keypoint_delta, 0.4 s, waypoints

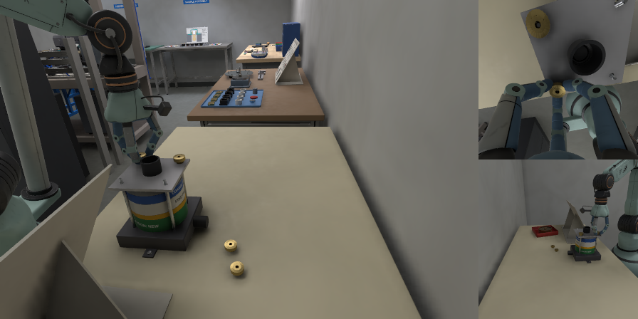R -237 265 538, 0 100 0, -77 0 -64, 19, tips 0 -18 145, 13 9 145, -17 8 145. Base. Camera 431, -2 47 88, 100 5 0

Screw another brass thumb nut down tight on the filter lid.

R499496501489500490512500509t500516492i481488488m520489488 B500500500
